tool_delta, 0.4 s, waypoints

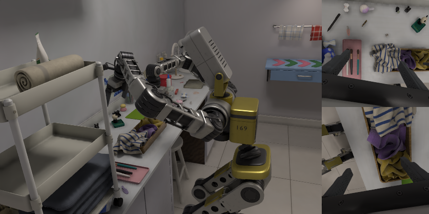R -62 560 1373, -2 100 0, -93 -2 36, 110. L -230 428 1184, -34 91 23, 55 0 84, 110. Base. Camera 1492, -2 37 93, 100 6 0

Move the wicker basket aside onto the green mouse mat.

R501497516502499501463 L494502506500498502495 B500500500
